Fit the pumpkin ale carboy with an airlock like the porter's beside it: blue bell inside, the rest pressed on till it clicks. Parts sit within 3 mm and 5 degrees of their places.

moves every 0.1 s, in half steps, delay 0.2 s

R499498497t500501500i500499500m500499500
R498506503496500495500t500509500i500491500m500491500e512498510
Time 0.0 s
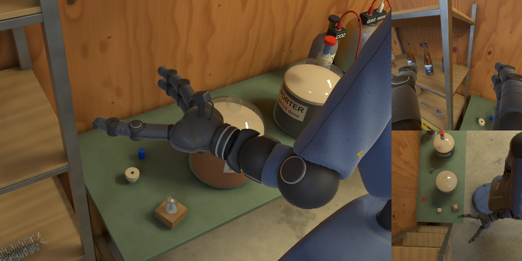C545 R487637406417507556556505583152t500408677i515590678m485590678e611556411

R496518514490498489500t500512500i500488500m500488500e523502539
R495528526481496481500t500511499i500489499m500489499e527516591
R493540536475494472500t500508499i500490499m500490499e529532636
R492548542470492466500t500507500i500489500m500489500e530550655
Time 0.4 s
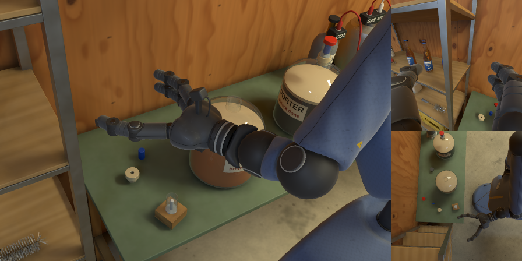C545 R487641409418518554556507583136t500420677i515578678m485578678e615557421

R489554543463492462500t500506500i500488500m500488500e529564662
R487560546459490460500t500506500i500488500m500488500e523576656
R485568552459490460500t500507500i500488500m500488500
R485578560462492463500t500508500i500488500m500488500
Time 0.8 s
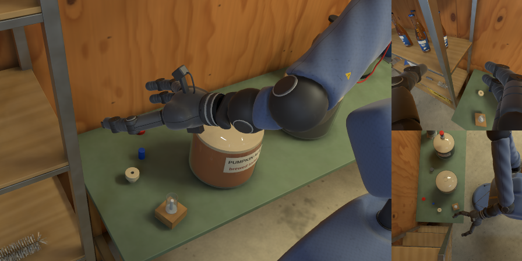C545 R484655420425553540554514583114t500428677i515565678m485565678e620570453

R484586561466492468500t500508500i500488500m500488500
R486592562476496478500t500509500i500488500m500488500
R488594563492500490500t500509500i500490500m500490500e484564561
R488596559502502497500t500510500i500495500m500495500e481554545
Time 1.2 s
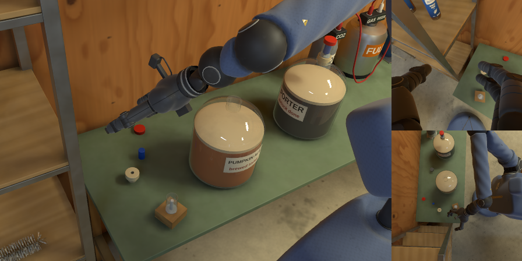C545 R482675434439577521554521581091t500437677i515550678m485550678e618589478

R488596559506502499500t500510500i500496500m500496500e478554541
R487596561506504499500t500510500e477556542
R490598560504504500500t500502500i500497500m500497500e478558541
R491600558506504502500t500513498i500488498m500488498
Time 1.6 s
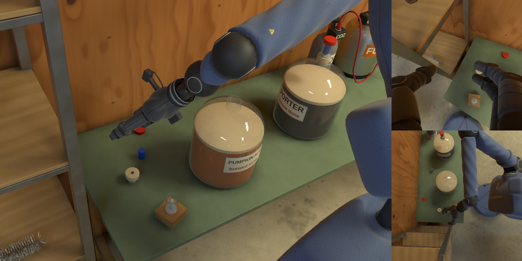C545 R479697448441578523556519581073t500449677i515544678m485544678e613601487

R491598558507504500500t500501500i500499500m500499500
R492598557503504495500t500515498i500492499m500492499
R491598554500504486500t500499501i500506501m500506501e471558526
R492600552494502472500e459552516
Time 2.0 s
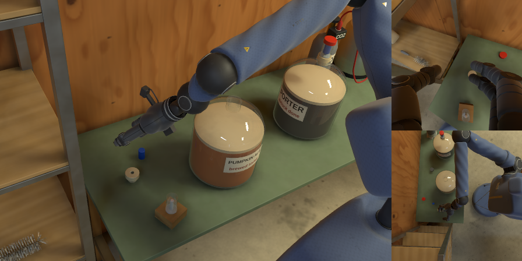C545 R477717460442577526558516580060t500456676i515539677m485539677e610611494

R492598549486502460500t500494501e447550509
R492594545480502454500e436550499
R496586536477502454500
R498574525478502457500
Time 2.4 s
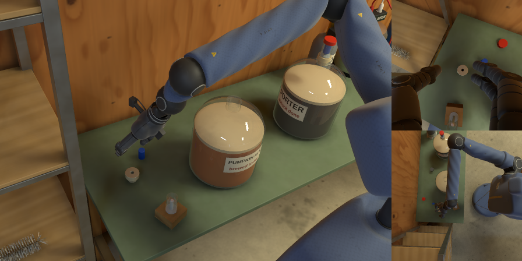C545 R476743473467593518562507578065t500456677i515543678m485543678e597626497

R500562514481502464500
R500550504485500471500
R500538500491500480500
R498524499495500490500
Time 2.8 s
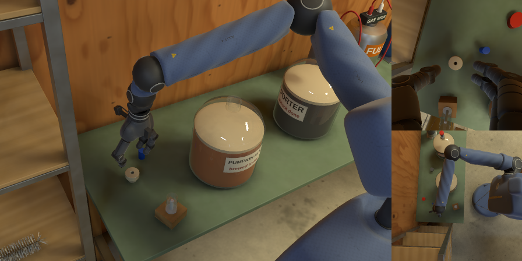C545 R477757477492600504564502577066t500455677i515543678m485543678e585634495

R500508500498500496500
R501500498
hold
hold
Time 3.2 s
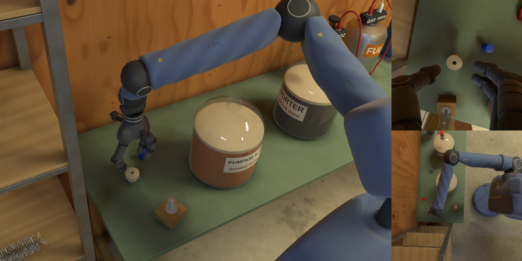C545 R477762477500600500564501577066t500455677i515543678m485543678e579638493

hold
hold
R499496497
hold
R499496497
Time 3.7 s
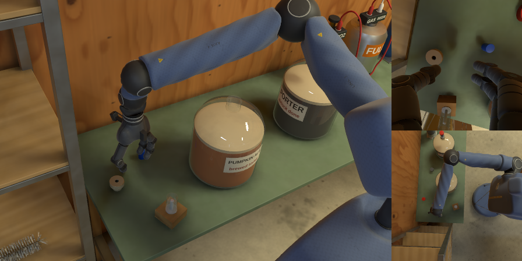C545 R477762477499600500564500577066t500455677i515543678m485543678e579638493

hold
hold
R485498486
R471500472
R460500462
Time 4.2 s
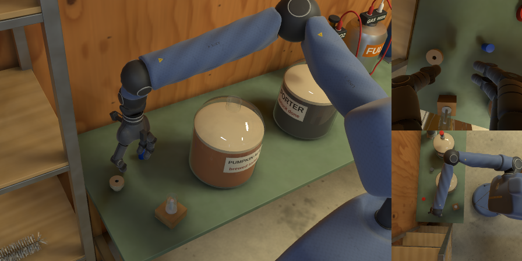C545 R476762476499600500564501577066t500455677i515543678m485543678e577638492

R458500458
R460500462
R468500468
R481500481
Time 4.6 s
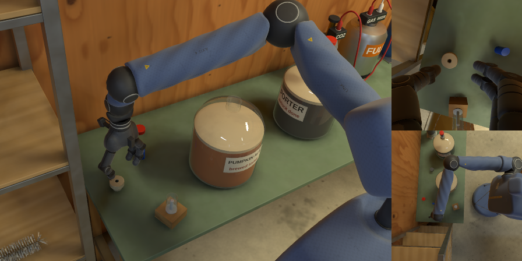C545 R467762468500600500564500577066t500455677i515543678m485543678e568640486

hold
hold
hold
hold
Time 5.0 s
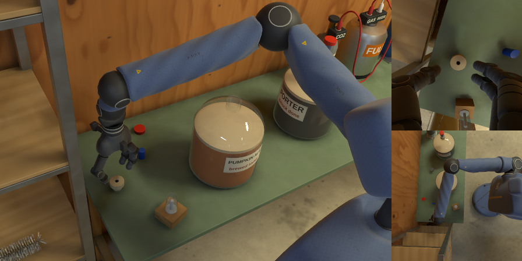C545 R464762466500600500564500577066t500455677i515543678m485543678e566640485

hold
R502514501
R502530501501502498500
R502540501
R500540500500500500500
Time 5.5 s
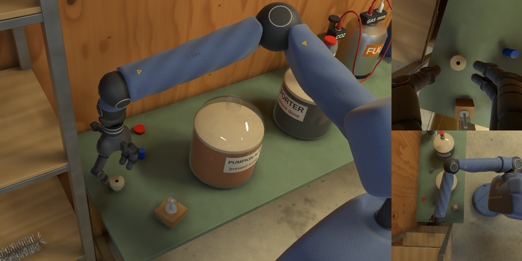C545 R465764466500600500564500577066t500455677i515543678m485543678e566641485

R501534498
R501530498
R501520498
R501512498
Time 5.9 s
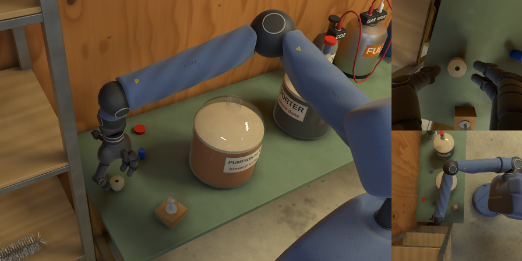C545 R465773466500600500564500576066t500455677i515543678m485543678e564647486

hold
hold
hold
Rt500505500i500495500m500495500
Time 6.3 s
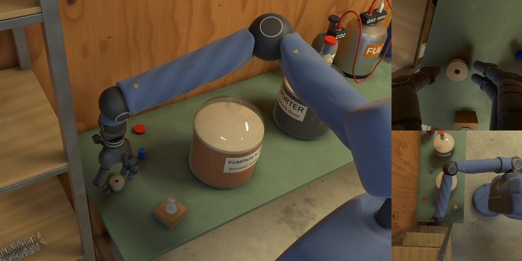C545 R465776466500600500564500576066t500455677i515543678m485543678e563649486

hold
Rt500505500i500495500m500495500
Rt500505500i500495500m500495500
Rt500505500i500495500m500495500
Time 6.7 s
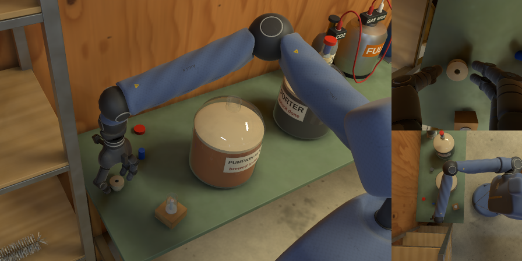C545 R465776466500600500564500576058t500459677i515540678m485540678e563649486

Rt500505500i500495500m500495500
Rt500505500i500495500m500495500
Rt500505500i500495500m500495500
Rt500505500i500495500m500495500
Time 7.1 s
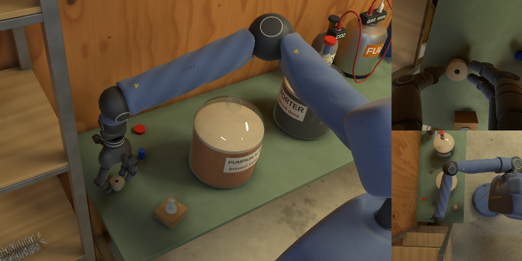C545 R465776466500600500564500576047t500464677i515534678m485534678e563649486

Rt500505500i500495500m500495500
Rt500500499i500499500m500495500
Rt500502500i500499500m500499500
Rt500507498i500495499m500496499
Rt500514496i500491497m500493497
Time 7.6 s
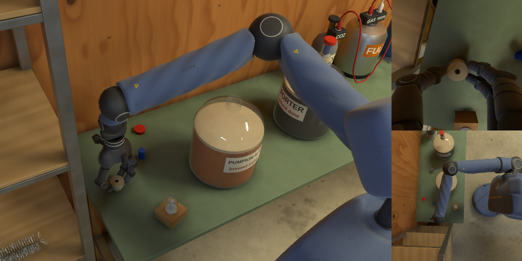C545 R465776466500600500564500576039t500468677i515530678m485529678e563649486

Rt500512497
Rt500511497i500491498m500492498
Ri500491498
Rt500511497m500492498
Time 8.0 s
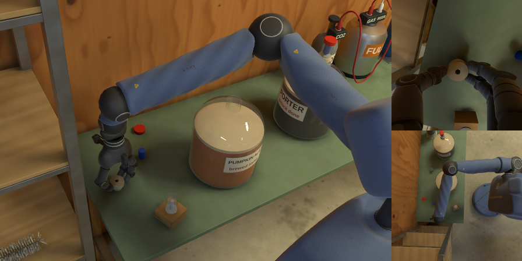C545 R465776466500600500564500576035t500471676i515529678m485528677e563649486

hold
R501488498t500511497i500490498m500492498
R504472500
R517452506t500512497m500491498
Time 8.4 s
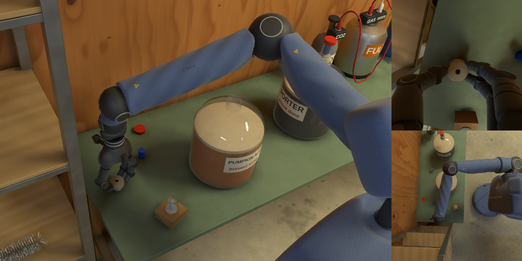C545 R465776466500600500564500576034t500471676i515529678m485528678e564648486

R535434513i500490497
R552420519
R562412521t500513496i500489497
R569408526t500514495i500488496m500490497e570434517
